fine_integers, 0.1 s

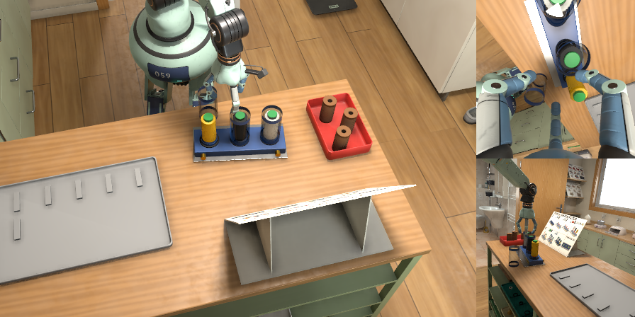R 359 251 180, 1 0 -100, 80 -60 1, 70, tips 0 -43 147, 38 22 147, -37 22 147. Base. Camera 1308 361 1276, -56 -5 -83, -10 99 1
35852,25111,17978,28122,13971,147,7048,0,-4326,14673,3764,2169,14674,-3712,2174,14703,0,0,0

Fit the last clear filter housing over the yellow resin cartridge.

34070,23271,17578,24310,19805,61,7019,0,-4343,14668,3803,2168,14686,-3687,2153,14704,-10,20,0
